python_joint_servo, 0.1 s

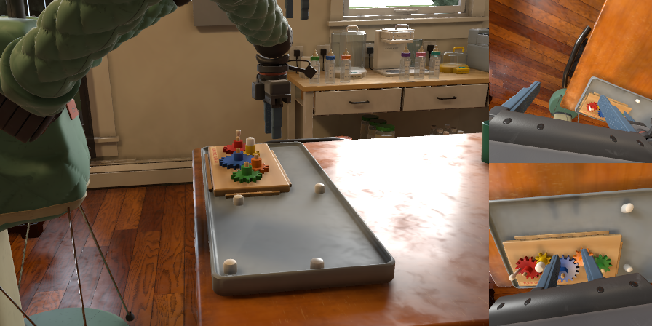R joints -39 130 43 127 113 -69 59, 602 -248 125, 0 1 -100, 1 -100 -1, 40. L joints 118 31 -92 88 -67 103 -121, 786 87 367, 0 0 -100, 0 -100 0, 110. Torso joints 444. Camera 253 -1308 420, 24 92 -32, 96 -26 -3
right.servo_j([-0.687, 2.273, 0.747, 2.213, 1.965, -1.204, 1.037])
right.gripper.move(0.040)
left.servo_j([2.053, 0.537, -1.603, 1.534, -1.166, 1.793, -2.106])
left.gripper.move(0.110)
torso.move(0.444)

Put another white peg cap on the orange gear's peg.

right.servo_j([-0.686, 2.203, 0.700, 2.172, 1.922, -1.232, 0.948])
left.servo_j([2.054, 0.538, -1.603, 1.533, -1.166, 1.794, -2.106])
